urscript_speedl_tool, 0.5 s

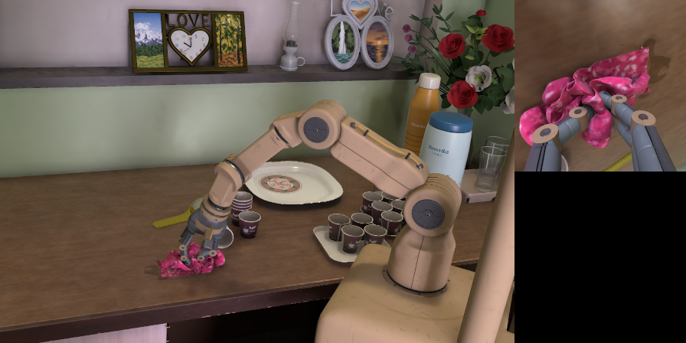R -80 716 1131, -33 94 12, -94 -32 -12, 0, tips 0 -10 122, 10 3 124, -10 5 124. Camera 735, 3 41 91, 100 -8 0

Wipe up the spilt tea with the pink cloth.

speedl(in_tool([0.029, 0.099, 0.029, -0.06, -0.04, 0.00]), a=5)
rq_move(255)
set_thumb([0.000, 0.000, 0.000])
set_index([0.000, 0.000, 0.000])
set_middle([0.000, 0.000, 0.000])
